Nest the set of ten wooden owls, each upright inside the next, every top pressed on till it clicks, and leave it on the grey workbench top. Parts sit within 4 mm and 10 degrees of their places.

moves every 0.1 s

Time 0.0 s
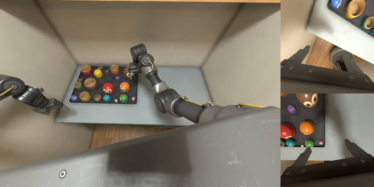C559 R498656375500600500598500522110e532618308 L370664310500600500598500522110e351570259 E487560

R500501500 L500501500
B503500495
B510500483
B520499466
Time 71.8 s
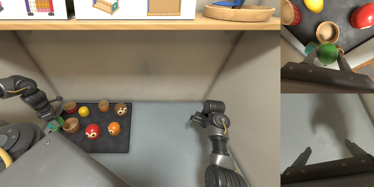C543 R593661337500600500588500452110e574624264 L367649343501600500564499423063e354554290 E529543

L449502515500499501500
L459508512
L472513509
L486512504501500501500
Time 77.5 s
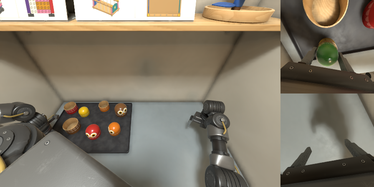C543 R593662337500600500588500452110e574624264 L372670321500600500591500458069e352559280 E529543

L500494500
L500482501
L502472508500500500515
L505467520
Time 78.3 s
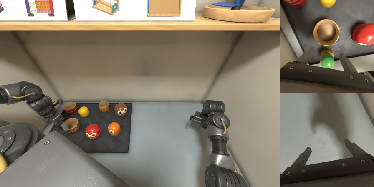C543 R593662337500600500588500452110e574624264 L376656342500600500591500458084e354557290 E529543

L512501554
L512501553
L512502554
L512505554
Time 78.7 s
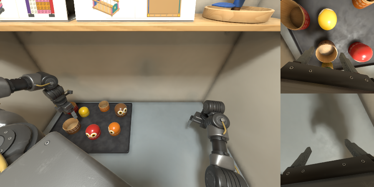C543 R593662337500600500588500452110e574624264 L381656363500600500591500458084e363558310 E529543

L512508554
L511511552
L509515543
L506519530
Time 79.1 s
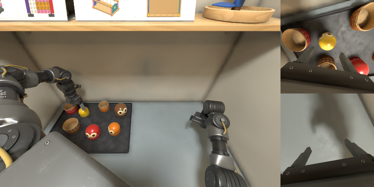C543 R593662337500600500588500452110e574624264 L385661382500600500591499458084e376560328 E529543

L503518516
L501512506
hold
hold
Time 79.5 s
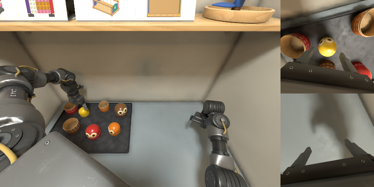C543 R593662337500600500588500452110e574624264 L386665385500600500591500457084e381563333 E529543

hold
hold
hold
L500511499
L501520498
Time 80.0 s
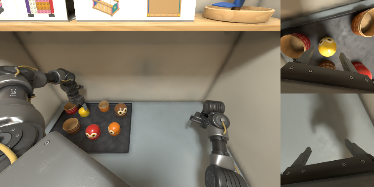C543 R593662337500600500588500452110e574624264 L386666385500600500591500458084e381563333 E529543

L501526498
L501525500
L500523500
L500519500
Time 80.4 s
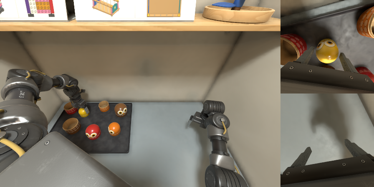C543 R593662337500600500588500452110e574624264 L386676384500600500591500458084e385568335 E529543

L500514499
L500510500
L500506500
hold
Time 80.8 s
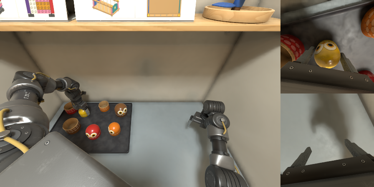C543 R593662337500600500588500452110e574624264 L386680384500600500591500458084e387571336 E529543

hold
L500500499500500500460
L500500499500500500460
L500500500500500500460
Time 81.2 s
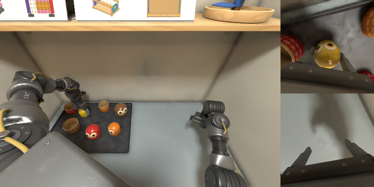C543 R593662337500600500588500452110e574624264 L386680384500600500591500458072e386571336 E529543

L500501500500500500460
L500501500500500500490
L500501500500500500490
L500498500500500500490
L500487499
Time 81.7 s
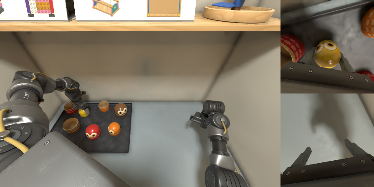C543 R593662337500600500588500452110e574624264 L386679384500600500591500458071e386571336 E529543

L500472497
L498458490
L496450481
L493451469
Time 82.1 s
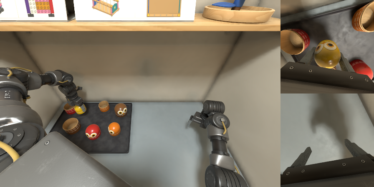C543 R593663337500600500588500452110e574624264 L385663380500600501591500458071e377563329 E529543

L492457461
L490466453
L489475449e468494450
L488485444e471500447
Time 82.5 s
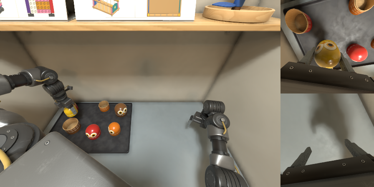C543 R593662337500600500588500452110e574624264 L381649361500600501591500458071e363556311 E529543

L488493441e474502446
L488498440e478496445
Re500498499 L488500440e482487449
L487501441
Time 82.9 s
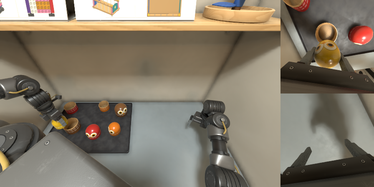C543 R593662337500600500588500452110e574624264 L376648338500600500591500458071e354555290 E529543

L488502444
L491507455
L494513469
L496512485
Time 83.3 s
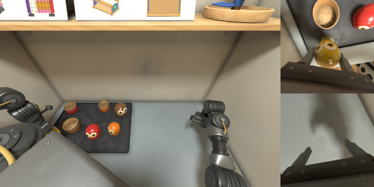C543 R593662338500600500588500452110e574624264 L373651322500600500591500458071e351552274 E529543

L498508495
L500503500
hold
hold
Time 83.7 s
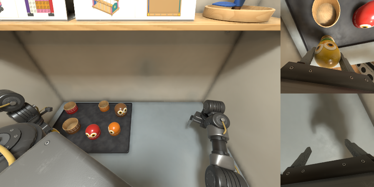C543 R593662337500600500588500452110e574624264 L372652321500600500591500458071e351552273 E529543

hold
hold
L500510500
L499520499
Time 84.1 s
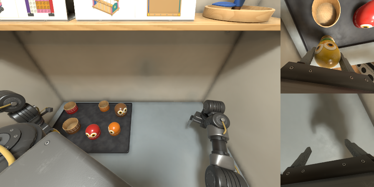C543 R593662337500600500588500452110e574624264 L372654321500600500591500458071e351552274 E529543

L499526499e500509508
L500526499e500510507
L501524500
L500522500
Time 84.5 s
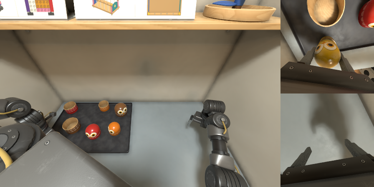C543 R593661337500600500588500452110e574624264 L372663321500600500591500458071e352555277 E529543

L500517500
L500514500
L500514500
L501515500
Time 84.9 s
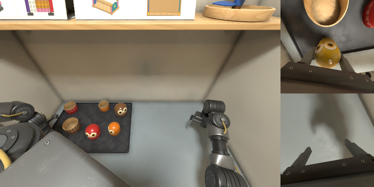C543 R593661338500600500588500452110e574624264 L372668321500600500591500458071e352557281 E529543

L501513500
hold
hold
hold
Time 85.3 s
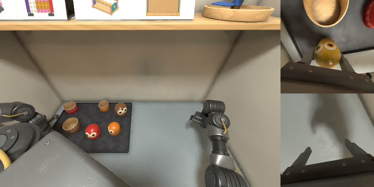C543 R592662338500600500588500452110e574624265 L372669322500600501591501458072e352557282 E529543

hold
L500494500
L501477501e497494486
L505457509e497491486
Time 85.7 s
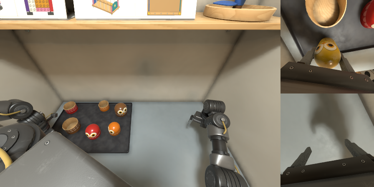C543 R593662337500600500588500452110e575624263 L373664321500600500591500458071e352556279 E529543

Re500498499 L512448516e499490495
Re500500498 L520454527500498500500e503493516
L526467539500497500500e506499533
L531484549500496500500e511503549
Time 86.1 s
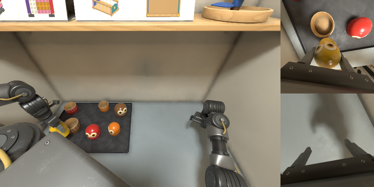C543 R593662338500600500588500452110e574625264 L380648334500600500592500460071e352554283 E529543

L533496552500496500500e516505556
L534500552500495500500e520506559
L535500551500495500500
L534499550500495500500
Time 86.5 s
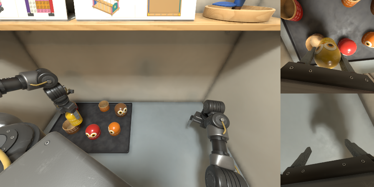C543 R593662337500600500588500452110e574624264 L394647354501600500594499466071e360556305 E529543

L534500550500495501500
L534500552501495500500
L534501551501495500500
L533500551501495500500
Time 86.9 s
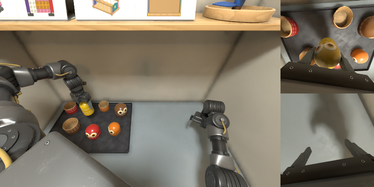C543 R593662337500600500588500452110e574624264 L407647374501600500596499473071e374558325 E529543

L534500550500495500500e544500544
L534500551500496500500
L533502549501497501500
L525510537501498501500e542502528
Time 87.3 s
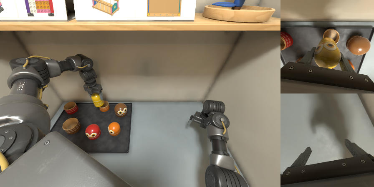C543 R593662337500600500588500452110e574624264 L420648394500600500598500478071e392559342 E529543

L516516525501498500500e531505519
L506514511e516504510
L502508503
hold
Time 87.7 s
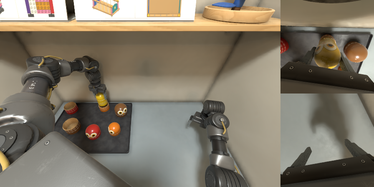C543 R593662337500600500588500452110e574624264 L423653399500600500598500480071e401560347 E529543

hold
hold
hold
hold
L500506499
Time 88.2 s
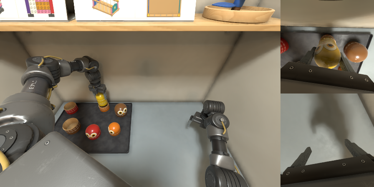C543 R593662337500600500588500452110e574624264 L423653399500600500598500480071e401560347 E529543

L501513499500499500500
L501521499500492500500
L501526499500485500500
L500529499500481500500
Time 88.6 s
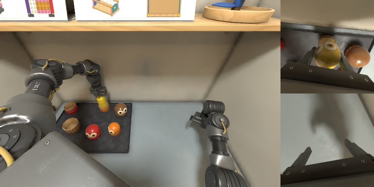C543 R593662337500600500588500452110e574624264 L423660398500600500599500490071e402565347 E529543

L500527500500480500500
L500520500500480500500
L501511499500481500500
L501505499500487500500
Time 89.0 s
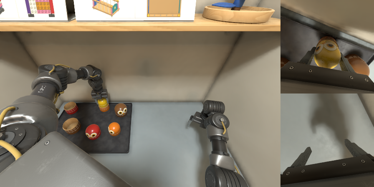C543 R593662337500600500588500452110e574624264 L423668399500600500599500517071e405570348 E529543

hold
hold
hold
hold
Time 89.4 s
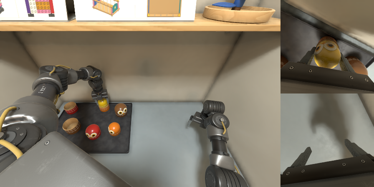C543 R593662337500600500588500452110e574624264 L424669398500600500598500521071e405571348 E529543

hold
hold
L500501500500500500510
L500501500500500500506
hold
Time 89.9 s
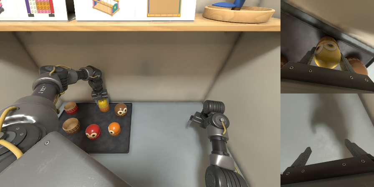C543 R593662337500600500588500452110e574624264 L423669398500600500598500521075e405571348 E529543

hold
L500495499
L500483500
L503470496500502500515
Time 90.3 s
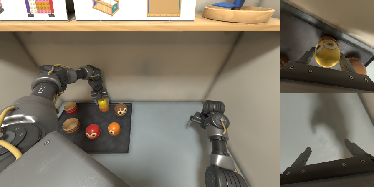C543 R593663337500600500588500452110e574624264 L423666398500600500598500521077e404569347 E529543

L509462484500505500500
L516465471500510500500e476477490
L522479461500515500500e478485489
L525494456500518500500
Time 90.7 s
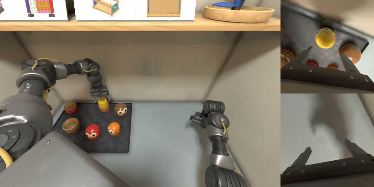C543 R593662337500600500588500452110e574624264 L429653389500600501600500509092e396561344 E529543

L525501457499519500500
L525502459499520500500
L524502460499521500500
L524503460500521500500
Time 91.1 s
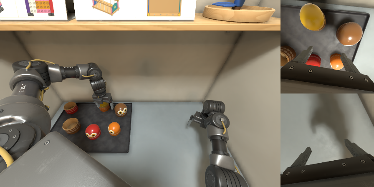C543 R593662337500600500588500452110e574624264 L439653373500600500598500482092e392561342 E529543

L524504459500520500500
L525507458499520500500
L527512455499520500500e511507507
L525517458499517500500e515508509
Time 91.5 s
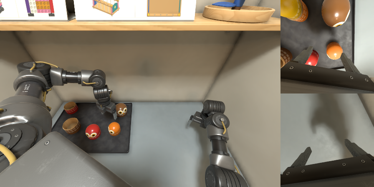C543 R593662337500600500588500452110e574624264 L449655356500600500589501455092e395564343 E529543

L518522469500511499500
L511522482500506499500
L504516492
L501507498
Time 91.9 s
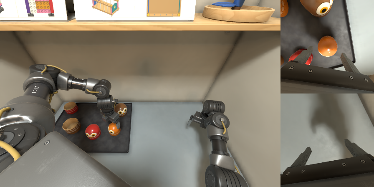C543 R593662337500600500588500452110e574624264 L454663347500600501584500446092e399568345 E529543

L500502500
hold
hold
L501512499
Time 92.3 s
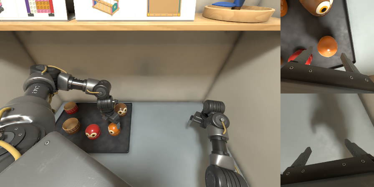C543 R593662337500600500588500452110e574624264 L454663347501600501584500446092e399568345 E529543

L501524499
L501531499
L500530500
L500526500500500500500
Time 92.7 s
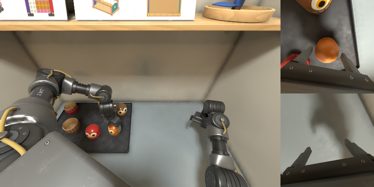C543 R593662337500600500588500452110e574624264 L454673347500600500584500446092e401574345 E529543

L500521500
L501515500
L500510499
L500505500500500500500
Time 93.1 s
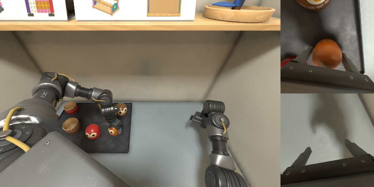C543 R593662337500600500588500452110e574624264 L454679347500600500584500446092e402578345 E529543

L500502500
hold
L500500500500500500460
L500501500500500500460
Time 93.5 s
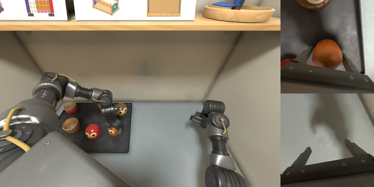C543 R593662337500600500588500452110e574624264 L454680347500600500584500446087e402578345 E529543

L500501500500500500460
L500501500500500500460
L500499500500500500490
L500487500500500500490
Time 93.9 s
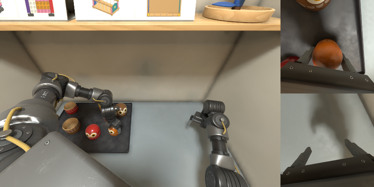C543 R593662337500600500588500452110e574624264 L454679347500600500584500446080e402578345 E529543

L499473501500500500490e495482502
L496458506500499500500
L493450512500498500500
L488448521500496500500
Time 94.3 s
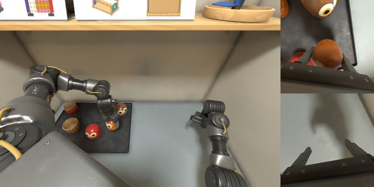C543 R593662337500600500588500452110e574624264 L452662350501600500585500447080e398569345 E529543

L483453527500495501500
L479461535499493501500e486473494
L476468541499491500500e490473496
L473479546500489500500
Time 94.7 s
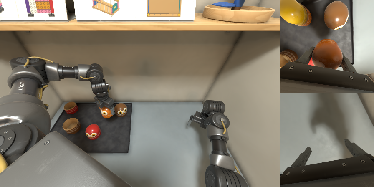C543 R593662337500600500588500452110e574624264 L444647365501600499590499457080e393558342 E529543

L472488548501488500500
L471496551501487501500
L470500551500487501500e510493507
L470502551500488501500e516493510
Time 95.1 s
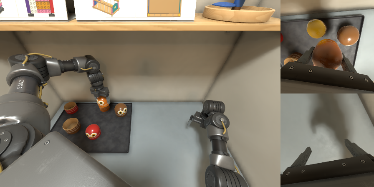C543 R593662337500600500588500452110e574625264 L432645384500600499596499473080e393556343 E529543

L472502549501490500500
L478508539501493500500
L484513527501496501500
L492513514501498501500
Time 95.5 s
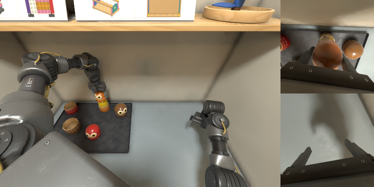C543 R593663337500600500588500452110e574624264 L424648398500600499598500482080e400556347 E529543

L498507505
L500503500
hold
hold
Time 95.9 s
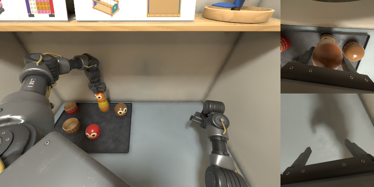C543 R593662337500600500588500452110e574624264 L424649399500600500598500482080e401557347 E529543

hold
L500512500
L500524499
L500531499
